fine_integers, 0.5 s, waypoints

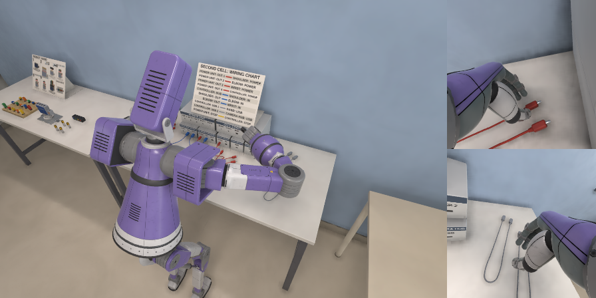R 469 -305 192, 8 6 -100, 78 -62 2, 25, tips 15 26 125, 24 67 125, 7 67 125, -10 40 66. L 653 434 40, 7 -9 -99, -86 -52 -1, 25, tips 15 -27 124, 23 -67 126, 7 -67 125, -10 -40 66. Base. Camera -435 -548 1113, 64 34 -69, 45 -89 -3
46923,-30534,19195,-28078,-13609,-1470,2522,1497,2646,12454,2368,6672,12499,676,6665,12513,-997,3999,6591,65256,43430,4020,26927,-15236,1596,2524,1521,-2656,12441,2338,-6694,12570,664,-6666,12511,-1003,-4034,6592,0,0,0

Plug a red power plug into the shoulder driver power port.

46903,-30504,19219,-28074,-13613,-1478,2565,1485,2656,12453,2370,6667,12500,671,6598,12504,-999,3998,6600,65624,43009,1429,26928,-15400,1607,2512,1535,-2584,12440,2346,-6741,12570,691,-6654,12509,-1004,-4047,6572,-6,0,0
